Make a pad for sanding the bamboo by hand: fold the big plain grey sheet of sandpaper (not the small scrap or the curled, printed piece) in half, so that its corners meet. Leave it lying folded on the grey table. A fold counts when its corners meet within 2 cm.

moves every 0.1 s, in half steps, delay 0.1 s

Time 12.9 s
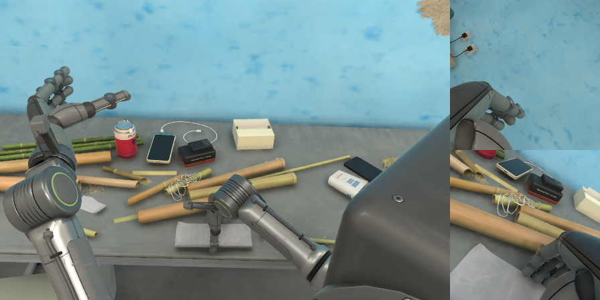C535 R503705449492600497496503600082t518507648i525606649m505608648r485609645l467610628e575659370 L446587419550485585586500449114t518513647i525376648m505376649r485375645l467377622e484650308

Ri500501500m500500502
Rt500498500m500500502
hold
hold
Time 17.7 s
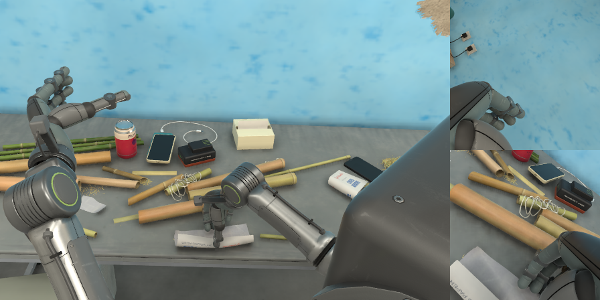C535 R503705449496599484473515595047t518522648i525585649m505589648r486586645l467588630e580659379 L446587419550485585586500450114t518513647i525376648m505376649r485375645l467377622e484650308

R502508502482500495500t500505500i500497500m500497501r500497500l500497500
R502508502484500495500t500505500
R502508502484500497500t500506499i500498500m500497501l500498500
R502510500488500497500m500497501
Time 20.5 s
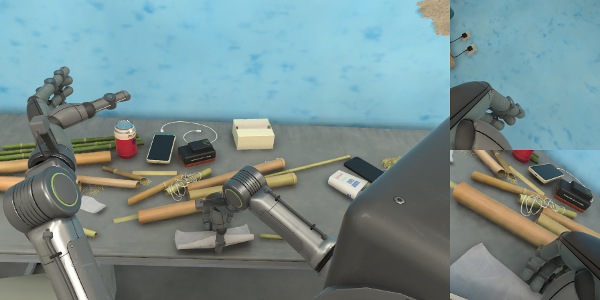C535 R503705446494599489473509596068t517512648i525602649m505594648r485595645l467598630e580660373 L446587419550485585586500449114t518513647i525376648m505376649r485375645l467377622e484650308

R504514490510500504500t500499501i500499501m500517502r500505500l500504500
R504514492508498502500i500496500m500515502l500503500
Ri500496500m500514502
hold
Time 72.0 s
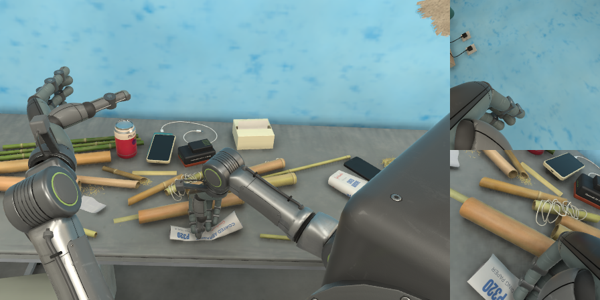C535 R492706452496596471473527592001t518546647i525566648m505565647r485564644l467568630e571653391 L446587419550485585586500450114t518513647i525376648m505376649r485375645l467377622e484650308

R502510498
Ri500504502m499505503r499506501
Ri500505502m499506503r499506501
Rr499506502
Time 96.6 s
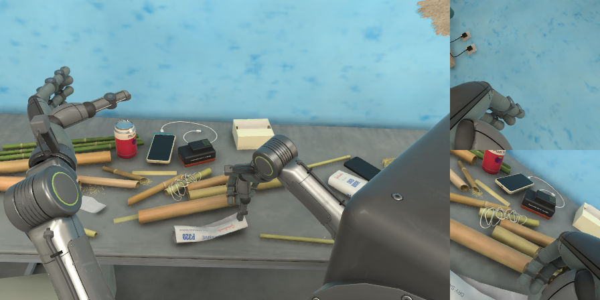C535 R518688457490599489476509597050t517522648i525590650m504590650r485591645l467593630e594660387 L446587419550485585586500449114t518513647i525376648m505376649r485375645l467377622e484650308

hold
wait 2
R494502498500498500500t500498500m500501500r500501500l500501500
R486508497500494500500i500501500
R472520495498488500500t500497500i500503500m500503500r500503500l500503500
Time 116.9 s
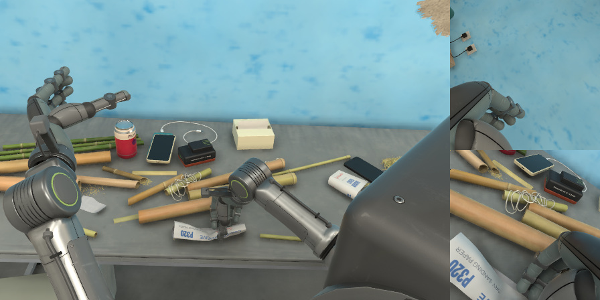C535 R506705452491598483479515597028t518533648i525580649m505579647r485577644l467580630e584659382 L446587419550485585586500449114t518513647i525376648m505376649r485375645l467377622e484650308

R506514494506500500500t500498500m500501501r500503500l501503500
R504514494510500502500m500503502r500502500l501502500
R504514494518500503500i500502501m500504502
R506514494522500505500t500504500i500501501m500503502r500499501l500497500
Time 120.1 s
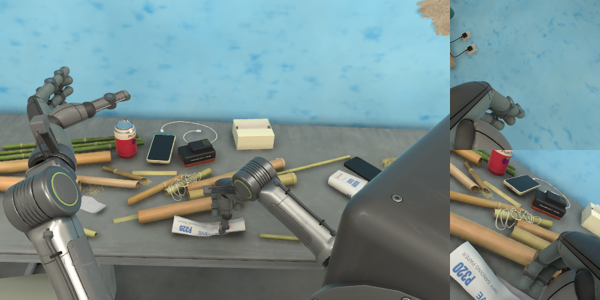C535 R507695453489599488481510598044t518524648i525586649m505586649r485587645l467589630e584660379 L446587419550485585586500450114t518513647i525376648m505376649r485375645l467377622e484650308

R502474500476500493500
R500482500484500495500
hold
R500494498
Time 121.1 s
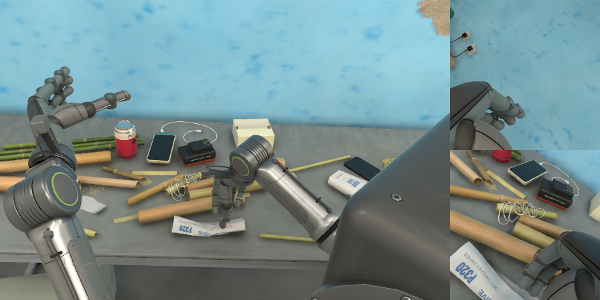C535 R507693453491598480481518597043t518525648i525586649m505586649r485586645l467589630e583658386 L446587419550485585586500449114t518513647i525376648m505376649r485375645l467377622e484650308

R494516504526500507500t500506499i500497500m500498500r500497500l500497500
R492524504532500509500t500502500m500498500
R494528506536500510500t500503500m500499500r500498500l500498500
R494530506532500507500t500499500i500499500m500499500
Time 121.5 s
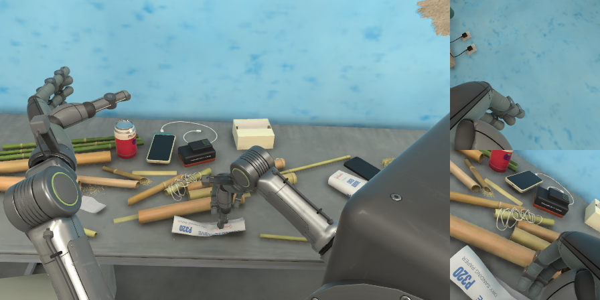C535 R505696455487599495480502598036t518529648i525583649m505584649r485583645l467586630e583660378 L446587419550485585586500449114t518513647i525376648m505376649r485375645l467377622e484650308

R496530508526500505500t500501500i500499500
R496528508516500505500t499500500m500498500
R498528510m500499500
R498526510
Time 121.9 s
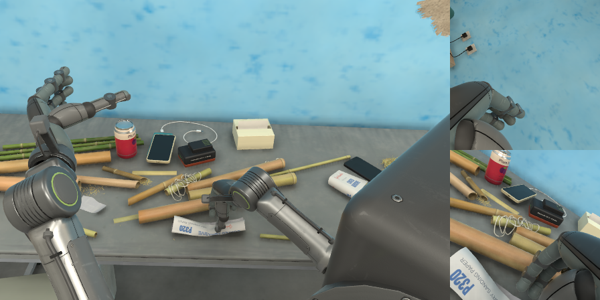C535 R504701457485599506480491598035t518530648i525582649m505582649r485583645l467585630e584661373 L446587419550485585586500449114t518513647i525376648m505376649r485375645l467377622e484650308

R498526510
R498522508
R500520506502500500500
R500516504
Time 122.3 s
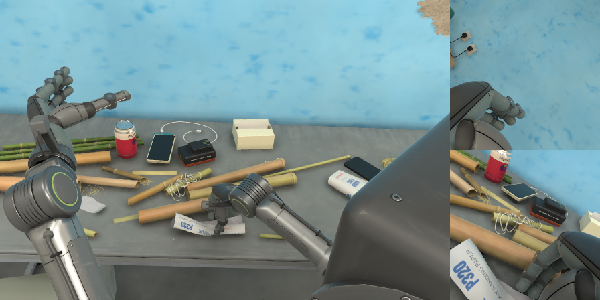C535 R504705458485599506480491598035t517529648i525582649m505582649r485583645l467585630e584661374 L446587419550485585586500450114t518513647i525376648m505376649r485375645l467377622e484650308

R502514502t501500500
hold
hold
hold
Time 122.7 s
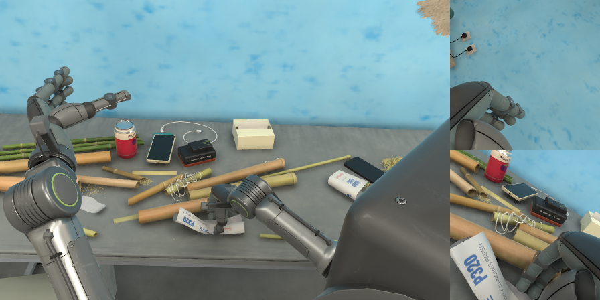C535 R504705459484599506480491598036t517528648i525582649m505582649r485583645l467585630e584661375 L446587418550485585586500450114t518513647i525376648m505376649r485375645l467377622e484650308

hold
hold
R504514496i500499500r500499500l500498500
R504514490502498500500t501505500i500497500m500499500r500495500l500495500
R507514482502494500500t501507499i500497499r500494500l500494500
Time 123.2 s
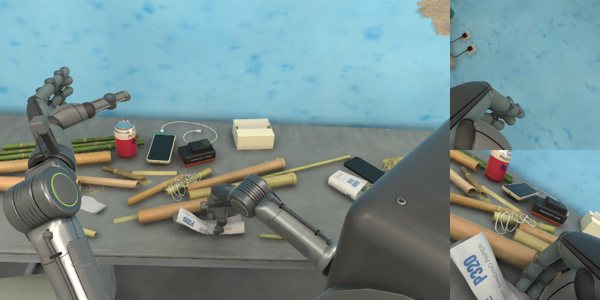C535 R504705459485599506480491598034t517529648i525581649m505582649r485581645l467583630e584661375 L446587419550485585586500449114t518513647i525376648m505376649r485375645l467377622e484650308

R509512474502492500500i500497499m500498499
R511510468502490500500t501502500m500498500r500497500l500497500
R512502464502488500500m500499500
R510492464500490500500t500494502i500501501r500501500l500501500
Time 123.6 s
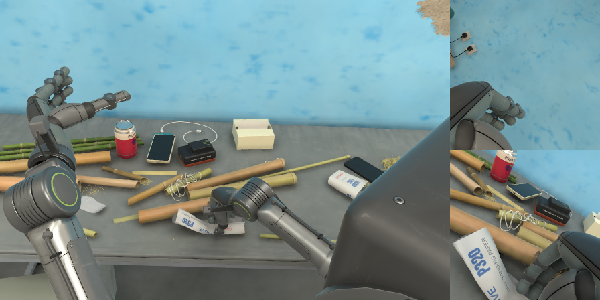C535 R504706455485599506476490597022t519539646i525578648m505580649r485576645l467579630e586662371 L446588419550485585586500449114t518513647i525376648m505376649r485375645l467377622e484650308

R509482468496492500500t499491502i500503501m500502500r500505500l500505500
R509470478492500500500t499489502i500506501m500505501r500509500l500509500
R511462486488508497500t500496500i500502500m500501500r500505500l500505500
R514460491482514493500t500495500i500504500m500503500r500505500l500505500
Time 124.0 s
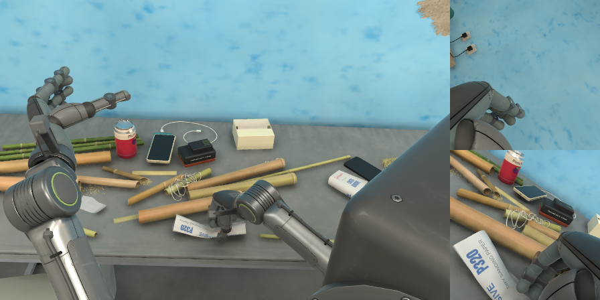C535 R506703451485599503473493596036t518529648i525582649m505583649r485582645l467585630e587662368 L446587419550485585586500449114t518513647i525376648m505376649r485375645l467377622e484650308

R516462493476516491500t500499500i500501500m500500499r500501500l500501500
R518466495474516491500t500496500i500504500m500504500r500504500l500504500
R518472495474512493500t500499500i500501500m500501500r500501500l500501500
R516480495478508493500t500496500i500505500m500505500r500505500l500505500
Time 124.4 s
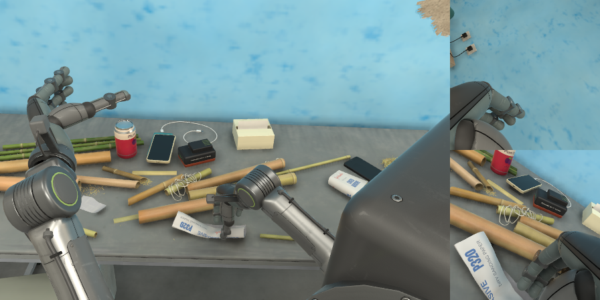C535 R509698449489599491482507598042t518526648i525586649m505586649r485586645l467589630e585661374 L446587419550485585586500450114t518513647i525376648m505376649r485375645l467377622e484650308

R514486497482504495500t500496500
Rm500503500
hold
R502496498
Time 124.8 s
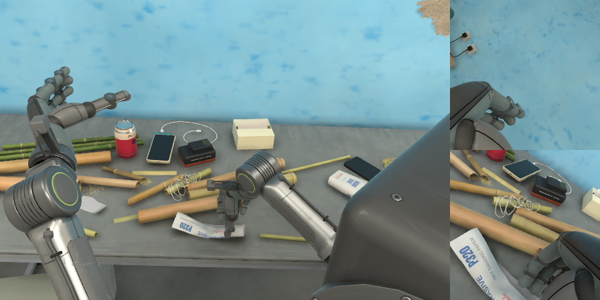C535 R511696449490598484484514598049t518522648i525589649m505589649r485590645l467592630e585660378 L446587419550485585586500450114t518513647i525376648m505376649r485375645l467377622e484650308

hold
hold
hold
R498500500500504500500
R496504500500510500500t500499500i500501500m500501500r500501500l501501500
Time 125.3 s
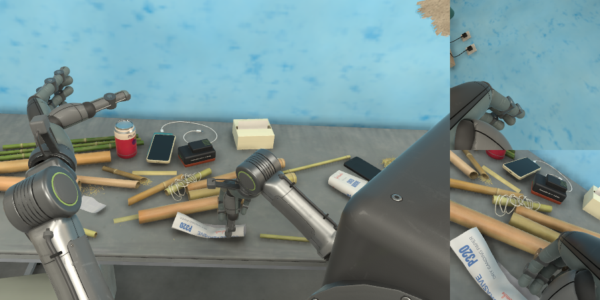C535 R511696449490598483484515598049t518522648i525589649m505589649r485590645l467592630e585660379 L446587419550485585586500449114t518513647i525376648m505376649r485375645l467377622e484650308

R492512502498516500500
R490518504498522500500i500501500m500502500r500501500l500501500
R490524506498524500500m500501500
R490530504498524500500
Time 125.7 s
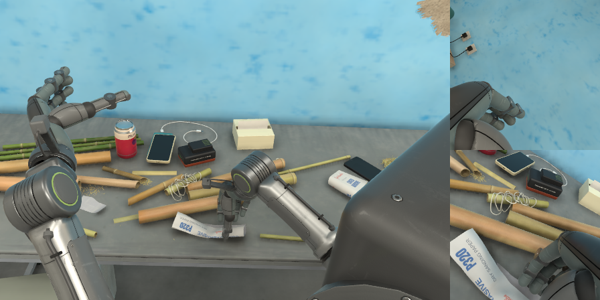C535 R509699450489598483495516599051t517521648i525590649m505591649r485591645l467593630e582660379 L446587419550485585586500450114t518513647i525376648m505376649r485375645l467377622e484650308

R492534502498518500500
R494534500
R498530500
R500524498500498500500
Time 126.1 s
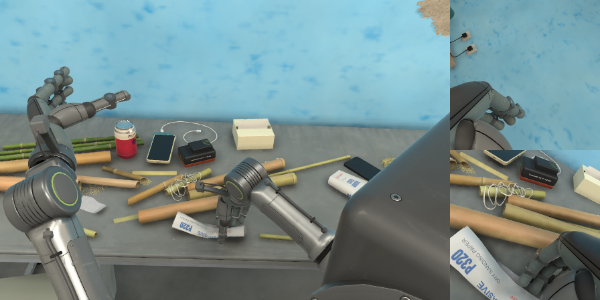C535 R508704450487598483502517598051t517521648i525590649m505590648r485591645l467593630e581659378 L446587419550485585586500450114t518513647i525376648m505376649r485375645l467377622e484650308

R504514498500490500500
R506512492498482500500
R508512490494472500500m500502502
R511512488492464500500
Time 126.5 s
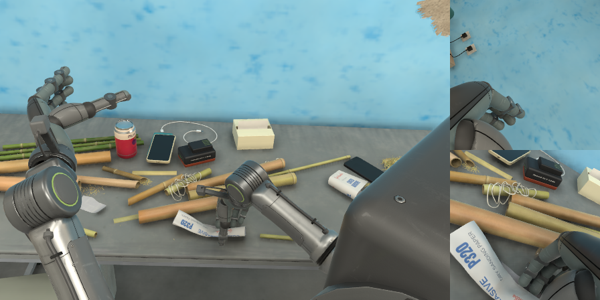C535 R508705450489598483492517598050t517521648i525590649m505589648r485591645l467593630e582660379 L446587419550485585586500449114t518513647i525376648m505376649r485375645l467377622e484650308

R511510488486462497500m500503502
R511508488482464497500r500501500
R508508490478470495500i501500500m500504503
R508508494474478495500
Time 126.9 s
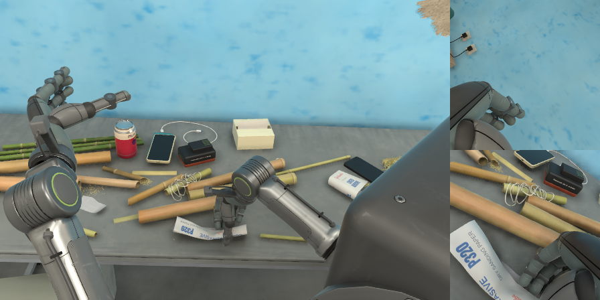C535 R509704449494597476476522595050t517521648i525590649m505589648r485591645l467593630e585659384 L446587419550485585586500450114t518513647i525376648m505376649r485375645l467377622e484650308

R506508496476488495500m501505503
R504508496478494495500
Ri500501500m500506503
R504510494
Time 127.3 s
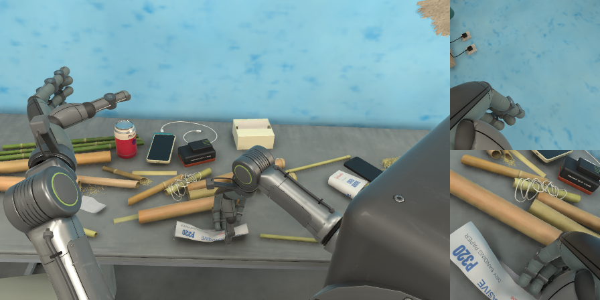C535 R510703450498594467472532591050t517521648i525590649m505589648r485591645l467593630e585657390 L446587419550485585586500450114t518513647i525376648m505376649r485375645l467377622e484650308

Rm500507503
R506510492494500500500
Ri500502501m500508503
hold
R504512492m499508503
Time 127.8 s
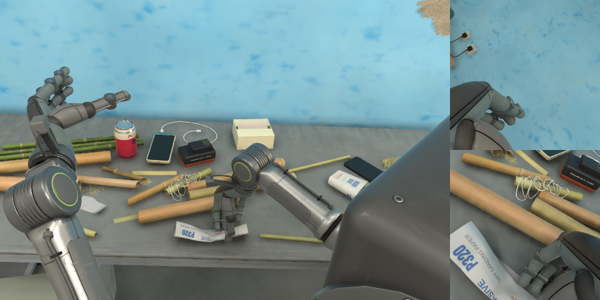C535 R509703450498594466472532590050t517521648i525590649m505589649r485591645l467593630e585657391 L446587419550485585586500450114t518513647i525376648m505376649r485375645l467377622e484650308

Ri500501500r500499500
hold
R504514494i500499500m499505502
Rt500501501m500503502r500499500l500499500
R504514496i500499500m500502501l500501500
R504514496498500500500t500501500i500499500m500501501r500497500l500497500
R504514498t501506499i500496499m500499500r500494500l500494500
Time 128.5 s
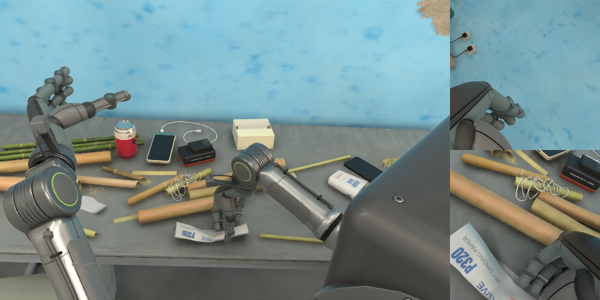C535 R509704450498594466472532590047t517522649i525588649m505587648r485589645l467593630e585657391 L446587419550485585586500449114t518513647i525376648m505376649r485375645l467377622e484650308

R504514498500500500500t501508498i500496499m500499500r500493500l500491500
R504514498500500500500t501506499i500497500
R504512498502500500500t500504499i500498500m500501501r500496500
R504512496502500500500l500498500
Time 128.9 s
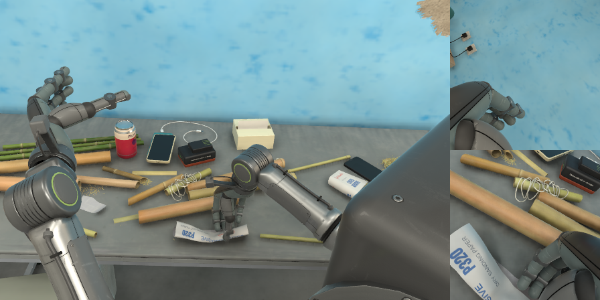C535 R509704451497595467472531591036t519529647i525583648m505582647r486582644l467585630e585657391 L446587419550485585586500449114t518513647i525376648m505376649r485375645l467377622e484650308

R504512496504500502500t500502500i500499500m500502501r500498500
R504512496506500502500t500502500m500502501r500498500l500498500
R504512496508500502500t500503500i500499500m500502501
R504512496510500502500i500499501m500502502r500498501l501498500
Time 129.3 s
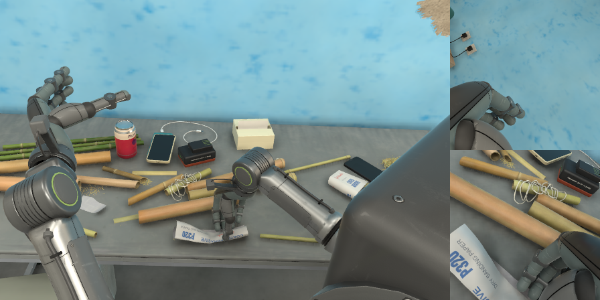C535 R509705451496596472471526592031t519531647i525581648m505580647r486580644l467582630e586658389 L446587419550485585586500449114t518513647i525376648m505376649r485375645l467377622e484650308

R504512496510500502500
R504512496510500504500t500503500i500499501m500502502r499498501l500498500
R504512496508500502500t500504499i500499500m500502501l500498500
R504512496506500502500m500502501r500498500l500498500
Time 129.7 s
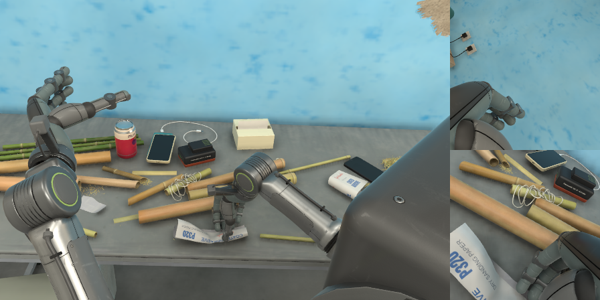C535 R509705451494597478471520594028t519532647i525578648m505578647r485577644l467580630e586659385 L446587419550485585586500449114t518513647i525376648m505376649r485375645l467377622e484650308

Rt500504499i500499500l500498500
Rt500503500
R504510496
Rm500503502l500499500
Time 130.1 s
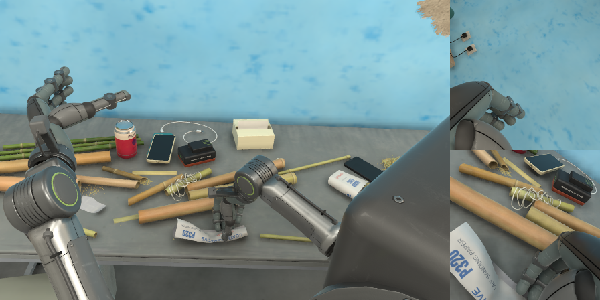C535 R509705452494598480471518594024t519534647i525577648m505576647r486576644l467578630e587659384 L446587419550485585586500449114t518513647i525376648m505376649r485375645l467377622e484650308

Rt500503500i500500501m500502502r500499501
Rl500498500
Ri500499501m500502502r500499500
Rt499503499i500499500m500501501r500498500l500498500
R504510494498500500500t499502500l500498500
Rr500498500
R504510494500500500500t500503500i500499500
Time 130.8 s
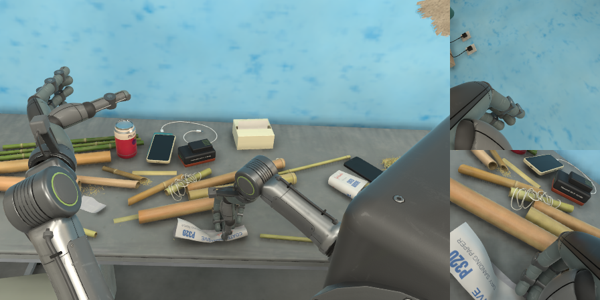C535 R509705452493598480471517594022t518535647i525575648m505575647r486573645l467575630e587659384 L446587419550485585586500449114t518513647i525376648m505376649r485375645l467377622e484650308

R504512494502500500500t500504499m500501501
R504512496506500502500i500498500r500499500l500499500
R504514494512500505500t500504499m500501501
R504514494516500505500
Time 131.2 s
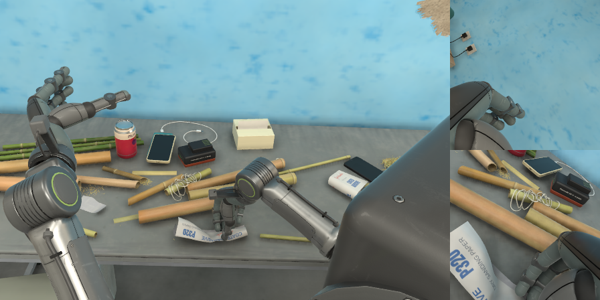C535 R509706452492598484471513595020t518536647i525574648m505574647r486572644l467574630e587660382 L446587419550485585586500449114t518513647i525376648m505376649r485375645l467377622e484650308

R504516494518500505500t500505499
R504516494518500505500m500501502
R504516494516500505500
R504514494512500505500r499500501
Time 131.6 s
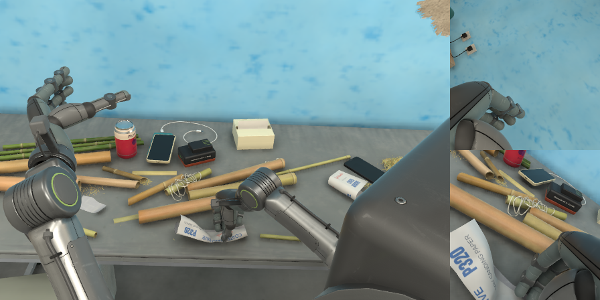C535 R509706452489599494471503596019t518536647i525573648m505572647r486571644l467574630e588661375 L446587419550485585586500449114t518513647i525376648m505376649r485375645l467377622e484650308

Ri500499500l500499500
Rt500505499
hold
hold
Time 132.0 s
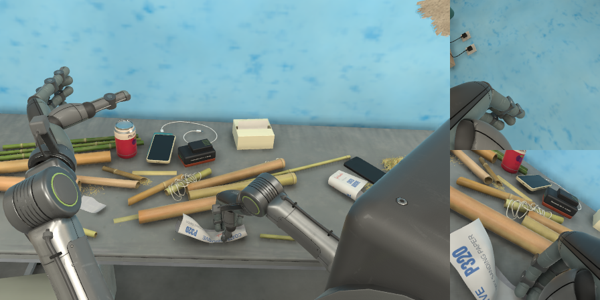C535 R509706452488599497471499596018t518536647i525573648m505572647r485570645l467573630e589662373 L446587419550485585586500449114t518513647i525376648m505376649r485375645l467377622e484650308

R504514498504500500500
R504514496508500502500t500505499
R504514496514500505500
R504512494518500507500
R504506496516500505500t500503500i500501500r500501500l500501500
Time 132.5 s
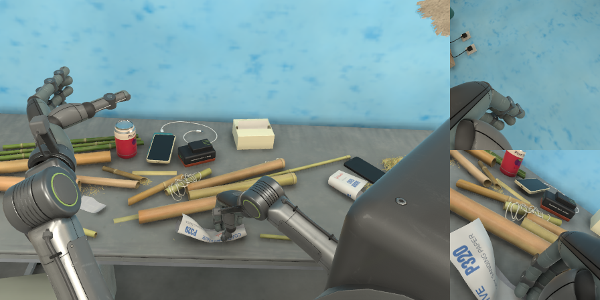C535 R509706452486599502471494595017t519538647i525573648m505574648r485571645l467573630e589662370 L446587419550485585586500449114t518513647i525376648m505376649r485375645l467377622e484650308

R506498496512500503500t499498501i500503501m500503501r500505500l500505500
R504486500502500500500t499493502i500506501m500504501r500509500l500509500
R504476500492500498500i500504500m499503500r500507500l500506500
R504466500484500495500t499490501i500506500m500505500r500507500l500507500
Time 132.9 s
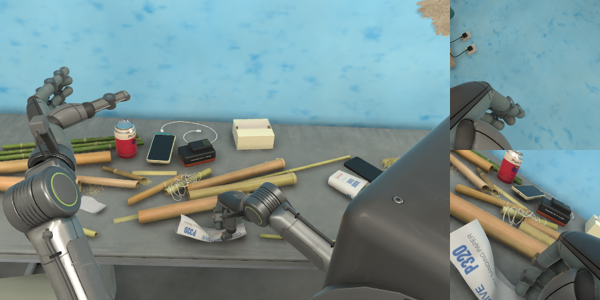C535 R509704452486599504471492595026t518534648i525578649m505578649r485579645l467581630e590663368 L446588419550485585586500449114t518513647i525376648m505376649r485375645l467377622e484650308

R504460498480500495500t499497500i500501500m500501500r500501500l500501500
R508462498478502493500t500497500i500503500m500503500r500503500l500504500
R512466497480506493500i500501500m500501500r500501500l500501500
R516472497480508495500t500496500i500505500m500505500r500505500l500505500
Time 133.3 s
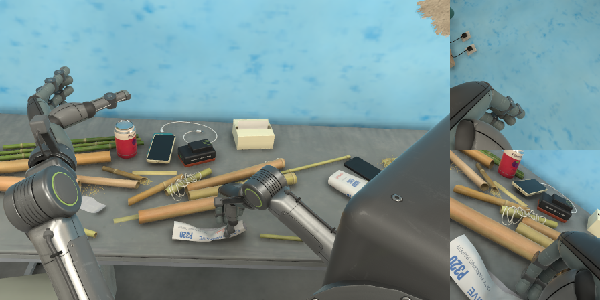C535 R510699451489599494472502596033t518530648i525581649m505581649r485582645l467584630e589662375 L446587419550485585586500450114t518513647i525376648m505376649r485375645l467377622e484650308

R522474497482510495500t500499500i500502500m500501500r500501500l500501500
R524480497484512495500t500496500i500504500m500504500r500504500l500504500
R522484497488512495500t500499500i500501500m500501500r500501500l500501500
R518488497490508498500t500495500i500504500m500505500r500505500l500505500
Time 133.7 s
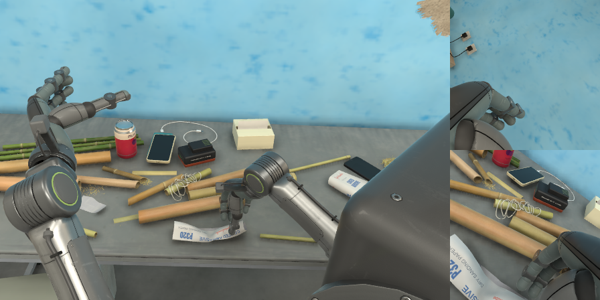C535 R514696451490599486478511597040t518527648i525585649m505585649r485585645l467588630e590661379 L446587419550485585586500449114t518513647i525376648m505376649r485375645l467377622e484650308

R514490497494506498500t500494500i500506500m500506500r501506500l500506500
hold
hold
hold
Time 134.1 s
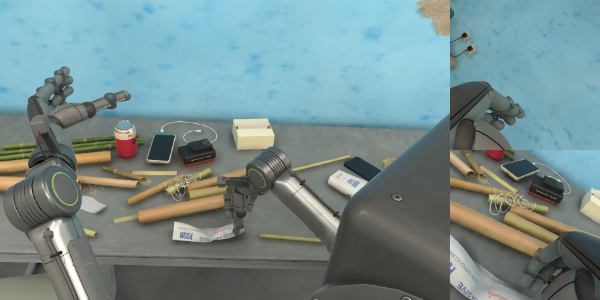C535 R515695451491598484481514597051t517521648i525590649m505591649r486591645l467593630e590661380 L446587419550485585586500450114t518513647i525376648m505376649r485375645l467377622e484650308

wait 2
R500498498498500500500t500501500i500499500m500499500r500499500l500499500
Rt500502500m500498500r500498500l501500500
R502498496496500500500t501504500m500499500r500497500l500498500
R502500496496500500500t501507500i500498500m500499500r500496500l500495500
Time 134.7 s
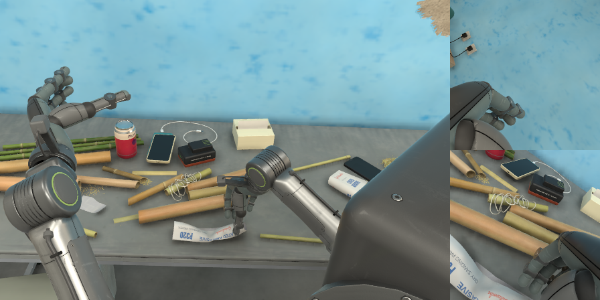C535 R515695450491598482481516597048t518524648i525590649m505589649r486589645l467592630e590661381 L446587419550485585586500450114t518513647i525376648m505376649r485375645l467377622e484650308

R502500494494498498500t500502500i500497500m500497500l500499500
R502500494492498498500t500503500i500495500m500495500r500496500l500497500
R502500494490498498500t500502500i500495500m500495500l500496500
R504502494490498498500t500504500i500496500m500495500r499496500l500497500
